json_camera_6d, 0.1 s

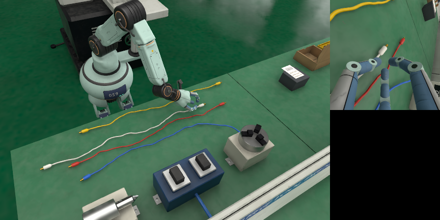R 161 -38 1244, 69 22 69, 65 24 -72, 19, tips 0 -17 147, 15 9 147, -15 9 147. Base. Camera 951, 3 -67 -74
{"arm": {"position": [0.161, -0.038, 1.244], "rotation": [0.326, -0.945, -0.025, 0.649, 0.243, -0.721], "gripper": 0.019, "thumb": [0.000, -0.017, 0.147], "index": [0.015, 0.009, 0.147], "middle": [-0.015, 0.009, 0.147]}, "base": [0.000, 0.000, 0.000]}

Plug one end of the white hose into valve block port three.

{"arm": {"position": [0.160, -0.032, 1.256], "rotation": [0.275, -0.961, -0.013, 0.695, 0.208, -0.688], "gripper": 0.019, "thumb": [0.000, -0.017, 0.147], "index": [0.015, 0.009, 0.147], "middle": [-0.015, 0.008, 0.147]}, "base": [0.000, 0.000, 0.000]}
